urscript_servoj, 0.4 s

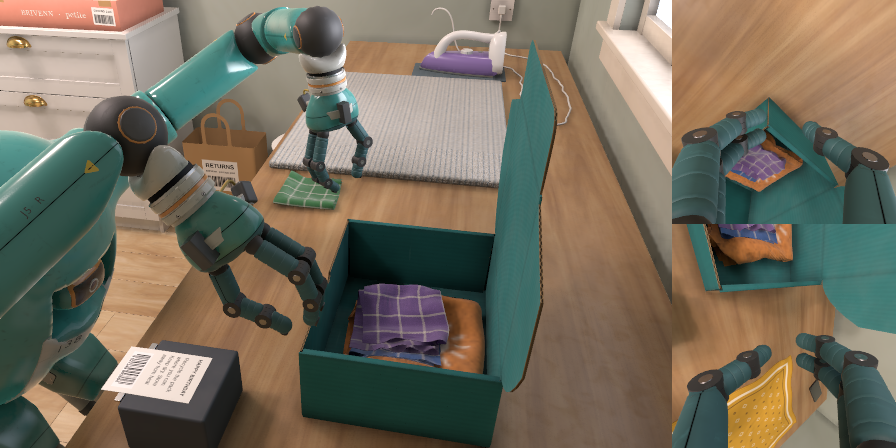R joints 143 82 -66 114 84 -93 63, 576 -201 991, 64 1 -77, 77 2 64, 24, tips 0 -21 145, 12 20 147, -12 20 147. L joints 156 78 -89 101 -69 97 104, 533 212 937, 16 0 -99, 65 75 10, 37, tips 0 28 145, 12 -26 147, -12 -26 147. Torso joints 232. Base. Camera 726 -640 1382, -20 83 -53, 97 23 0
servoj([2.4889, 1.4242, -1.1450, 1.9922, 1.4747, -1.6167, 1.1014]) # right
rq_move(206) # right
set_thumb([0.000, -0.021, 0.145]) # right
set_index([0.012, 0.020, 0.147]) # right
set_middle([-0.012, 0.020, 0.147]) # right
servoj([2.7160, 1.3668, -1.5588, 1.7570, -1.2009, 1.6881, 1.8188]) # left
rq_move(181) # left
set_thumb([0.000, 0.028, 0.145]) # left
set_index([0.012, -0.026, 0.147]) # left
set_middle([-0.012, -0.026, 0.147]) # left
set_torso([0.232])
set_base([0.000, 0.000, 0.0000])

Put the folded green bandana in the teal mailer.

servoj([2.4903, 1.4237, -1.1446, 1.9920, 1.4751, -1.6186, 1.1017]) # right
rq_move(205) # right
servoj([2.6834, 1.5644, -1.5194, 1.8914, -1.1914, 1.7444, 2.0035]) # left
rq_move(179) # left
set_index([0.012, -0.027, 0.147]) # left
set_middle([-0.012, -0.027, 0.147]) # left
